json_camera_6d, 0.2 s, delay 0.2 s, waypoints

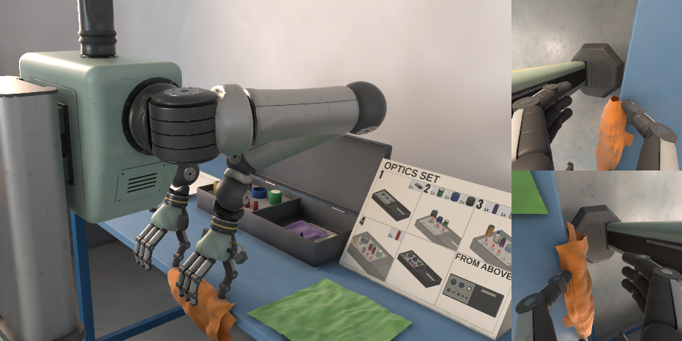R -110 272 1172, -26 96 10, -71 -12 -69, 76, tips 0 -48 145, 23 46 147, 0 46 147, -23 46 146. L -236 225 1314, -26 96 10, 72 12 68, 75, tips 0 47 145, 23 -46 147, 0 -46 147, -23 -45 147. Base. Camera 647, 2 -95 -30
{"right": {"position": [-0.110, 0.272, 1.172], "rotation": [0.650, 0.251, -0.717, -0.714, -0.123, -0.689], "gripper": 0.076, "thumb": [0.000, -0.048, 0.145], "index": [0.023, 0.046, 0.147], "middle": [0.000, 0.046, 0.147], "ring": [-0.023, 0.046, 0.146]}, "left": {"position": [-0.236, 0.225, 1.314], "rotation": [-0.643, -0.245, 0.725, 0.721, 0.124, 0.682], "gripper": 0.075, "thumb": [0.000, 0.047, 0.145], "index": [0.023, -0.046, 0.147], "middle": [0.000, -0.046, 0.147], "ring": [-0.023, -0.045, 0.147]}, "base": [0.000, 0.000, 0.000]}

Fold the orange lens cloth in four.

{"right": {"position": [-0.110, 0.274, 1.172], "rotation": [0.638, 0.248, -0.729, -0.723, -0.132, -0.678], "gripper": 0.077, "thumb": [0.000, -0.048, 0.145], "index": [0.023, 0.046, 0.147], "middle": [0.000, 0.046, 0.147], "ring": [-0.023, 0.047, 0.146]}, "left": {"position": [-0.237, 0.226, 1.315], "rotation": [-0.647, -0.240, 0.723, 0.717, 0.130, 0.685], "gripper": 0.077, "thumb": [0.000, 0.049, 0.145], "index": [0.023, -0.046, 0.147], "middle": [0.000, -0.046, 0.147], "ring": [-0.023, -0.046, 0.147]}, "base": [0.000, 0.000, 0.000]}
